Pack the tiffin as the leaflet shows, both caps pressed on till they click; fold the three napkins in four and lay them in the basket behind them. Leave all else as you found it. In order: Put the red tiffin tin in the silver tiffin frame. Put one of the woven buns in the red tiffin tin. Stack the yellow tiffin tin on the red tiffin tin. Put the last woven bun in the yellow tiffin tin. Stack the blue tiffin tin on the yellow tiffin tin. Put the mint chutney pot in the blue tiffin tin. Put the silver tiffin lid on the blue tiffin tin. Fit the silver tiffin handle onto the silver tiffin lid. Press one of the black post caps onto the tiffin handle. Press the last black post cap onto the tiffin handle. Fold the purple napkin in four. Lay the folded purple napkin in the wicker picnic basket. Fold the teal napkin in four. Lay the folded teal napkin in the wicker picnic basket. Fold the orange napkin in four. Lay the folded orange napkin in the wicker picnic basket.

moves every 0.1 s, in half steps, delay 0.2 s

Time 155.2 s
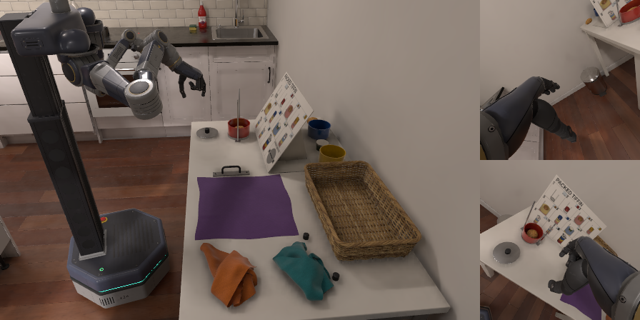C534 R457626553501600501598499521038t515510624i515584626m506544574r490540566l479539559e431597471 L394650694517598502403517486096t515512623i521394624m504394625r487393622l472396602e321654648

R499502458504466496500
R499502458506466496500e425534452
R499500458506466496500
R499500458504466496500
R501502458504466496500
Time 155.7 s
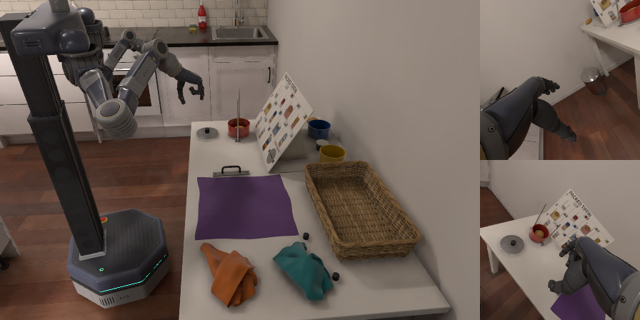C534 R457626543503600505587495549038t515510624i515584626m506544574r490540566l479539559e413606457 L394650694517598502403517486096t515512623i521394624m504394625r487393622l472396602e321654648

R501502458504466496500
R499502456504466496500
R499502458504466496500
R499502458504466496500e470518497
R501502458504466496500e478510497
